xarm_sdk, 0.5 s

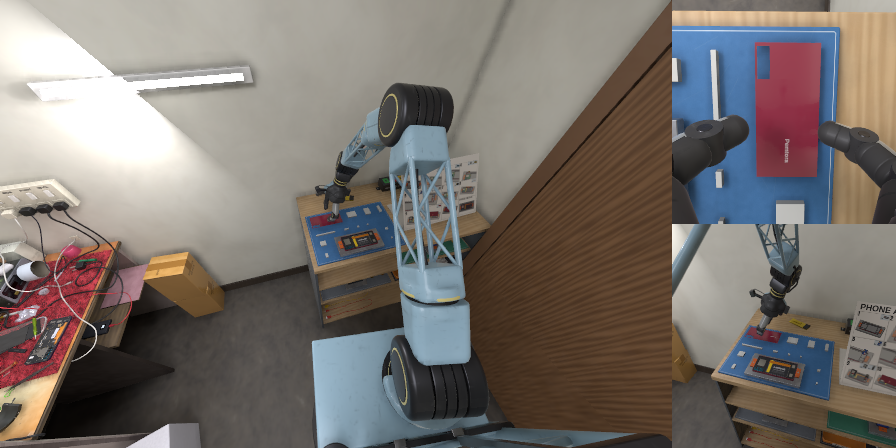R 772 131 68, -5 32 -95, 99 10 -1, 59, tips 0 -42 166, 30 125 157, 0 40 168, -30 125 157. Camera 18 193 851, 65 -9 -75, -13 -99 0
arm.set_servo_cartesian([771.6, 130.6, 68.2, -179.2, -18.9, 95.6])
arm.set_gripper_position(328)
arm.move_thumb(0.0, -42.3, 166.3)
arm.move_index(30.3, 124.5, 156.9)
arm.move_middle(0.0, 39.9, 168.5)
arm.move_ring(-30.3, 124.5, 157.0)

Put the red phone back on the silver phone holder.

arm.set_servo_cartesian([775.6, 136.4, 40.0, -179.4, -19.9, 98.0])
arm.set_gripper_position(329)
arm.move_thumb(0.0, -42.4, 166.3)
arm.move_index(30.3, 123.8, 157.7)
arm.move_middle(0.0, 39.8, 168.1)
arm.move_ring(-30.3, 125.4, 156.4)
